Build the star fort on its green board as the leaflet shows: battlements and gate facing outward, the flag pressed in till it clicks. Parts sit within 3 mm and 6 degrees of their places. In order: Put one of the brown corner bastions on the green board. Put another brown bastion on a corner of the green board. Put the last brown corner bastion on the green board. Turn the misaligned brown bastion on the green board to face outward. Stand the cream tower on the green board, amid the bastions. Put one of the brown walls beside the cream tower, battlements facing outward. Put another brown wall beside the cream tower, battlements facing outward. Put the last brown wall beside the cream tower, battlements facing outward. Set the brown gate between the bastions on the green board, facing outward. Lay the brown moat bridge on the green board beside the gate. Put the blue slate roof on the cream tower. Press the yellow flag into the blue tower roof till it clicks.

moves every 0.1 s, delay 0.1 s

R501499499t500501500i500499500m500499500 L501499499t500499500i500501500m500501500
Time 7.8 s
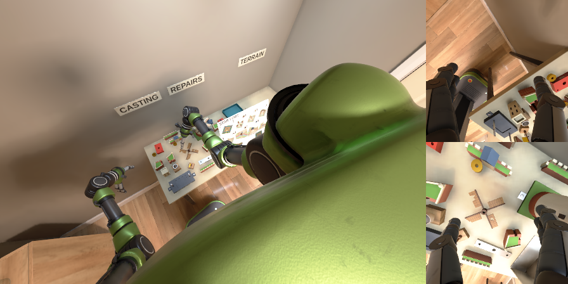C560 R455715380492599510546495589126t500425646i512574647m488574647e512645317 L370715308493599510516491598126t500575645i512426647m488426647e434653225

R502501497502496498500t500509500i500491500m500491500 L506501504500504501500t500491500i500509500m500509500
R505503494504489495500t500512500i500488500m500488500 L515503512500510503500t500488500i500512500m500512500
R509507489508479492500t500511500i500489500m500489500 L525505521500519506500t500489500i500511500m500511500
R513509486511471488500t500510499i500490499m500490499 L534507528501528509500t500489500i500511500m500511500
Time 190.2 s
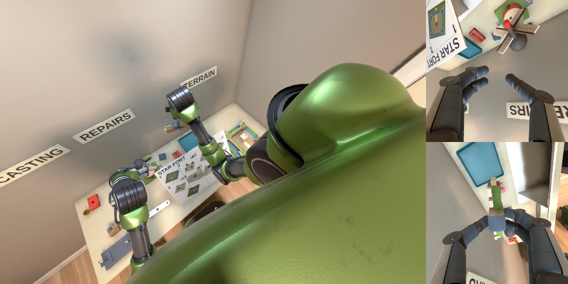C560 R453646359480598492536500407019t500482644i512518646m488518646e514651302 L417652305492575566400491499029t500524645i512477646m488477647e452654195

L478514504505478481500
L472517505506472475500
L469520505506468472500
L468520506507466471500
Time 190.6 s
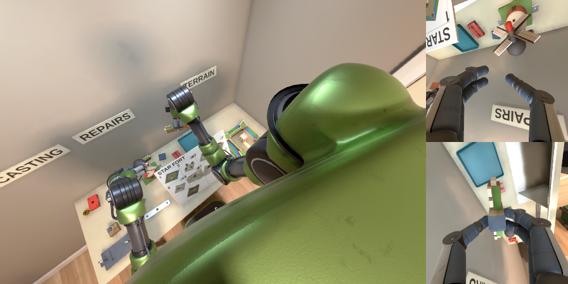C560 R453646360480598492536500407019t500482644i512518646m488518646e514651302 L411656307492573568403509479029t500524645i512477646m488477647e452655199

L468521505507465471500
L468521505507464472500
L468522505507464472500
L469522505507464472500
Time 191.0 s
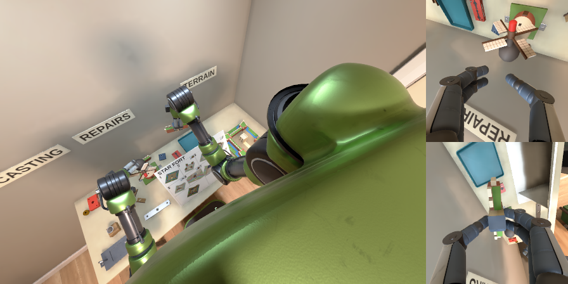C560 R453646359480598492536500407019t500482644i512518646m488518646e514651301 L400663309489570570426542447029t500524645i512477646m488477647e450656208

L469522505507465471500
L470522505507465471500
L471522505507465471500
L472522505508465471500
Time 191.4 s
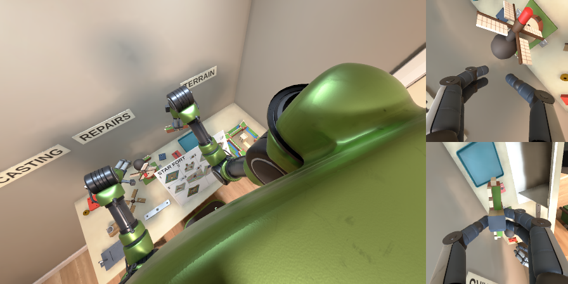C560 R453646359480598492536500407019t500482644i512518646m488518646e514651301 L388671311482569570476566429029t500524645i512477646m488477647e444655218

L473522505508465472500
L474522505509465472500
L476522505509465472500
L478522505509465472500
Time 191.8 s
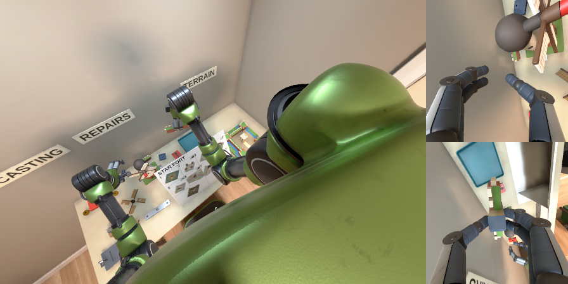C560 R453646359480598492536500407019t500482644i512518646m488518646e514651301 L379679313477569569527573437029t500524645i512477646m488477647e439654222

L480522505509465471500
L482521505509465471500
L484521505509465471500
L485521505509465471500
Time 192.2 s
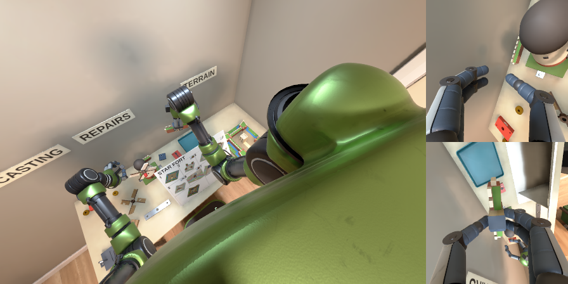C560 R453646359480598492536500407019t500482644i512518646m488518646e514651301 L372687315472570566571561464029t500524645i512477646m488477647e435654225

L487520505509465471500
L490521505509465471500
L492520505509466471500
L495520506509466470500
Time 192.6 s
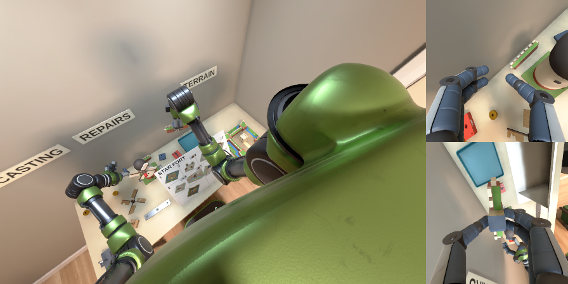C560 R453646359480598492536500407019t500482644i512518646m488518646e514651301 L368693317471573562592539498029t500524645i512477646m488477647e433653225

L497520507508466470500
L499520508508466470500
L501520509507466470500
L503520509506467469500
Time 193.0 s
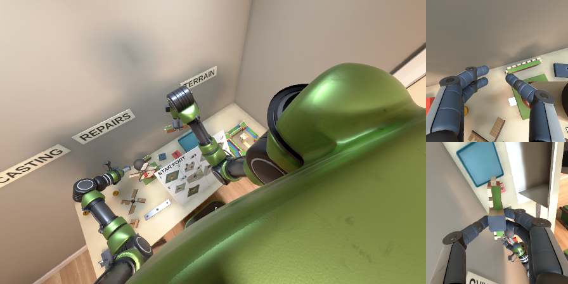C560 R453646359480598492536500407019t500482644i512518646m488518646e514651301 L366700319473577557593504538029t500524645i512477646m488477647e432653225

L505521510505467469500
L506521511505467468500
L507521512504467468500
L507520512504469468500
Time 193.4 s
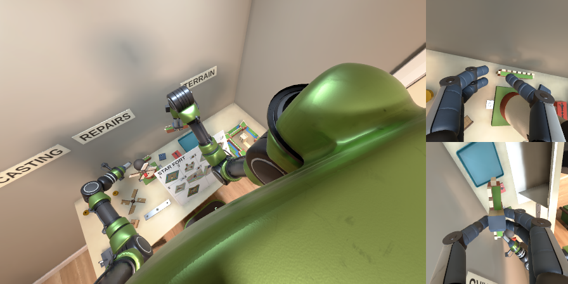C560 R453646359480598492536500407019t500482644i512518646m488518646e514651301 L368707323481582553567472568029t500524645i512477646m488477647e432653225

L506519511502473471500
L505517509501477476500
L504515506500484484500
L503513503500490490500
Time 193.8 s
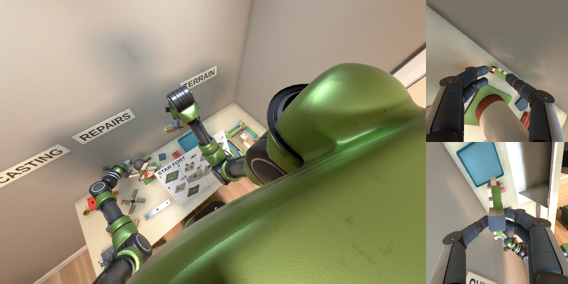C560 R453646359480598492536500407019t500482644i512518646m488518646e514651301 L370715327493586551525452584029t500524645i512477646m488477647e431652227

L501509501
L501506500
hold
hold
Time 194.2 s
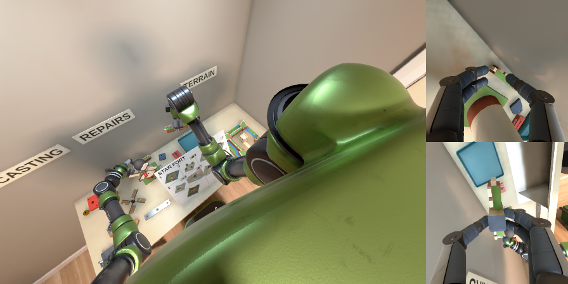C560 R453646359480598492536500407019t500482644i512518646m488518646e514651301 L370718328496586550517451585029t500524645i512477646m488477647e430652228

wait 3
L500499500
hold
L500498500
hold
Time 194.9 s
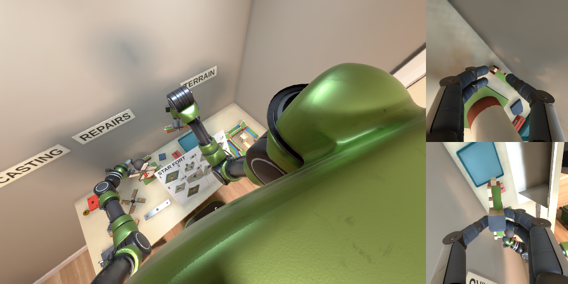C560 R453646359480598492536500407019t500482644i512518646m488518646e514651301 L370718328496586550517451585029t500524645i512477646m488477647e430652228

hold
hold
L502499500500498496500
L504500501500495492500
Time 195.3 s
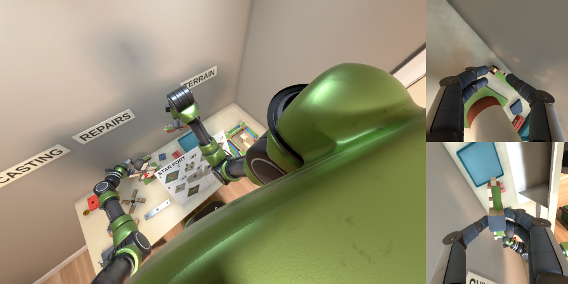C560 R453646359480598492536500407019t500482644i512518646m488518646e514651301 L370718328496586550516451586029t500524645i512477646m488477647e430652228

L506500502500492487500
L508501504499490484500
L509502506499489482500
L510503508499489481500
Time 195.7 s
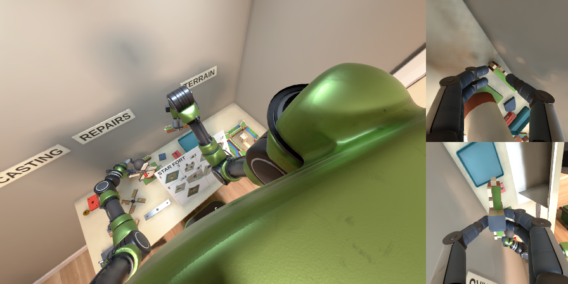C560 R453646359480598492536500407019t500482644i512518646m488518646e514651301 L372719329505587550499450587029t500524645i512477646m488477647e429652229

L509505508499491483500
L507506507500492486500
L504507504
L503507502500497496500
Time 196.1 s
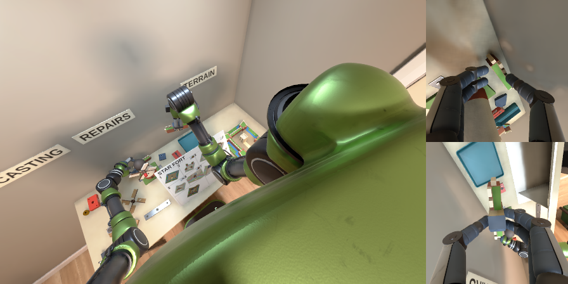C560 R453646359480598492536500407019t500482644i512518646m488518646e514651301 L375721332515585550482452586029t500524645i512477646m488477647e427651232

L502505500
L501503500
hold
hold
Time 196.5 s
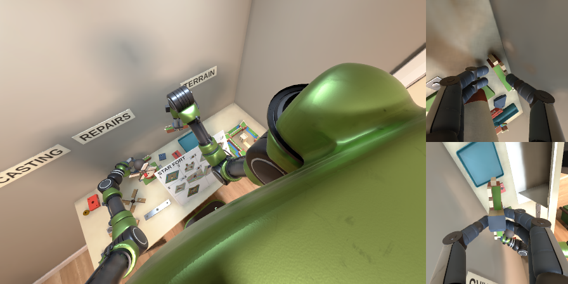C560 R453646359480598492536500407019t500482644i512518646m488518646e514651301 L375722332516585550481452586029t500524645i512477646m488477647e427650232

hold
L499501498
L497501496
L495501493t500499501
L493500490499499500500
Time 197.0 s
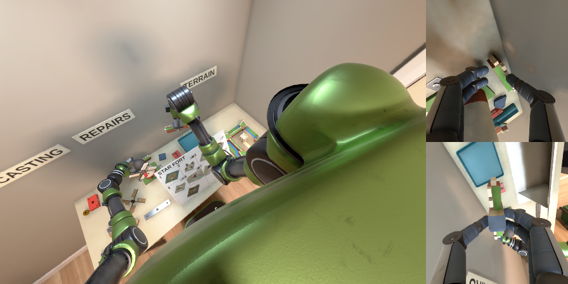C560 R453646359480598492536500407019t500482644i512518646m488518646e514651301 L375722332516585551481452586030t500525645i512477646m488477647e426650232

L491500487499498500500t500497500
L489501485499497500500
L487501483500497500500
L487501482500496500500t500496499
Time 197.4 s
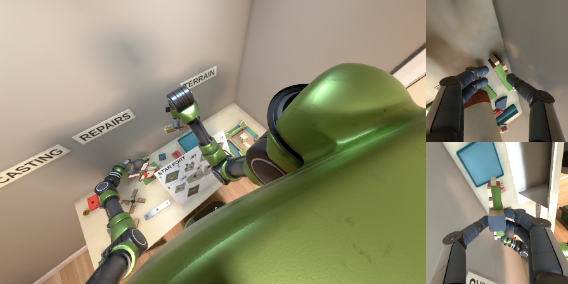C560 R453646359480598492536500407019t500482644i512518646m488518646e514651301 L371722328515585551479453586030t500525646i512477646m488477647e426651230

L488501481499496500500
L490501480499494500500
L491501480499493501500
L492501479500492501500
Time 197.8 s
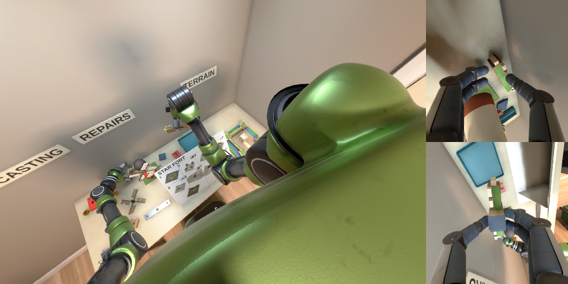C560 R453646359480598492536500407019t500482644i512518646m488518646e514651301 L367722322512585551474453584029t500524646i512477646m488477647e428652227

L493501479500491500500
L494501479500491500500
L495501478499490500500
L496501478499490500500
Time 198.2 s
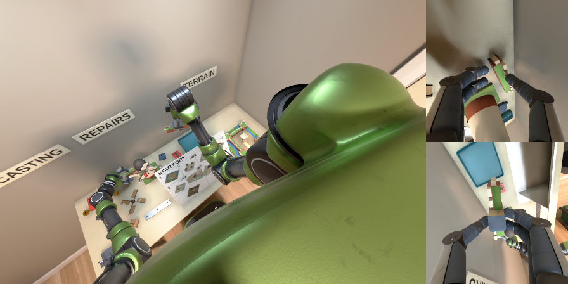C560 R453646359480598492536500407019t500482644i512518646m488518646e514651301 L364722316507585553466452581029t500524646i512477646m488477647e432653223

L497501478499490500500
L497501479500491500500
L497501480500492500500
L498501482500493500500
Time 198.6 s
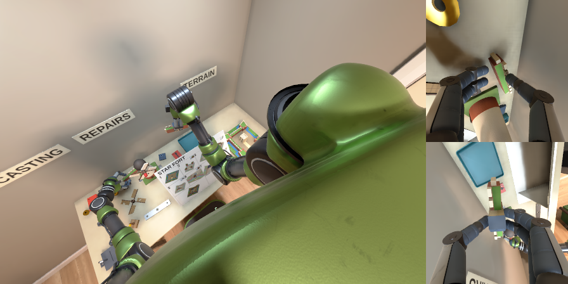C560 R453646359480598492536500407019t500482644i512518646m488518646e514651301 L363722309501585553458453577029t500523646i512477646m488477647e437655219

L499501486499494500500
L500501490
L500501494499497500500
L500501496
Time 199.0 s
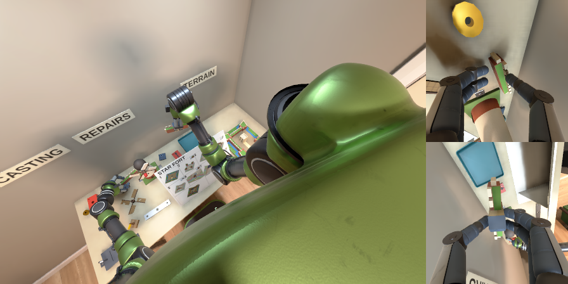C560 R453646359480598492536500407019t500482644i512518646m488518646e514651302 L362722306498585553453453575029t500523645i512477646m488477647e439655217

hold
hold
L501498499
L501494500
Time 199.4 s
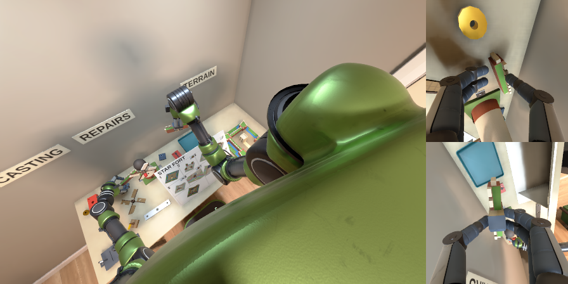C560 R453646359480598492536500407019t500482644i512518646m488518646e514651302 L362722305497585552452453574028t500523645i512477646m488477647e440655217

L501489500
L500485498t500499500
L496480492t500501500
Rt500511497i500489496 L491478481500498500500t500502500
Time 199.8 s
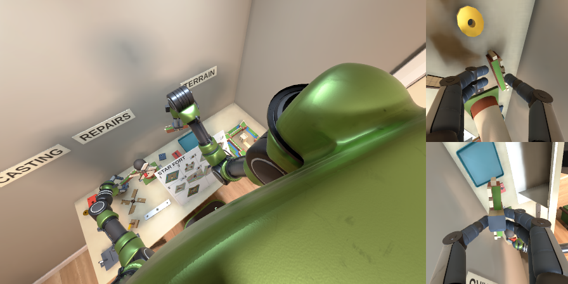C560 R453646359480598492536500407019t500482644i512518646m488518646e514651301 L362718304498585552452453574027t500522645i512477646m488477647e441655216

L480480464499495500500
L471484447498492500500
L464489436496489499500
L462493431496488499500
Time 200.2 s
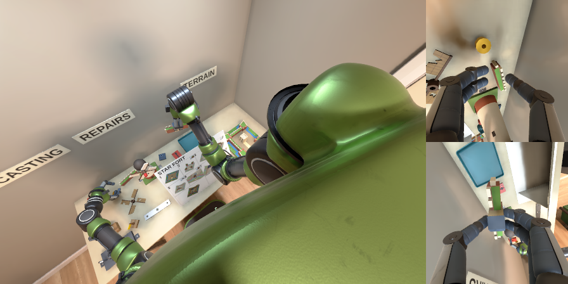C560 R453646359480598492536500407019t500481645i512518646m488517646e514651301 L353712290494586550446455571029t500523645i512477646m488477647e443656213

L462495431495486499500
L462496430495485499500
L461496430495484498500
L461496430495484498500
